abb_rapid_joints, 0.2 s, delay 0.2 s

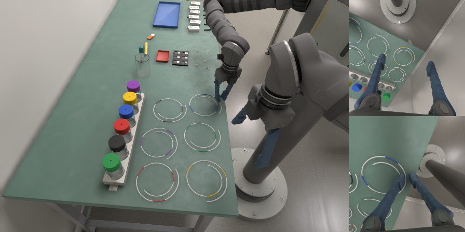R joints 65 44 -90 132 99 -108 23, 340 -142 827, 0 0 -100, -99 -16 0, 13. L joints 96 51 -87 119 136 -117 108, 446 208 1030, 0 0 -100, 0 100 0, 124. Camera 727 450 1490, -18 -61 -77, -97 24 3
T_ROB_R: MoveAbsJ [65.1,43.9,-90.1,131.5,99.4,-108.0,23.1], vmax, fine, tool0;
T_ROB_R: g_MoveTo 12.9;
T_ROB_L: MoveAbsJ [96.2,50.6,-86.8,118.6,136.5,-116.9,107.6], vmax, fine, tool0;
T_ROB_L: g_MoveTo 124.0;

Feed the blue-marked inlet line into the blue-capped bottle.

T_ROB_R: MoveAbsJ [63.3,43.7,-90.5,130.2,96.9,-106.8,25.1], vmax, fine, tool0;
T_ROB_R: g_MoveTo 0.0;
